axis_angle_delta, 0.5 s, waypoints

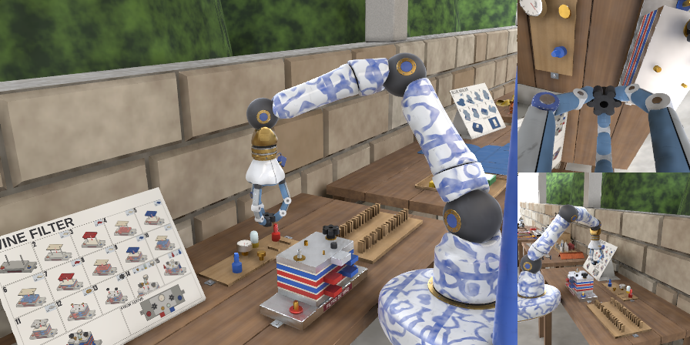R 495 138 195, 2 -1 -100, -95 31 -2, 27, tips 0 -21 145, 18 11 146, -19 11 145. Base. Camera -229 998 630, 63 -73 -28, -77 -64 -5

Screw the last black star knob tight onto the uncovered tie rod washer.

position: -10.3 2.5 -0.6; rotation: 0.00 0.02 1.00 40.5; gripper: 1.3; thumb: 0.0 2.8 -1.7; index: -3.4 -2.1 -2.7; middle: 3.4 -2.0 -2.6
base: 0.0 0.0 0.0
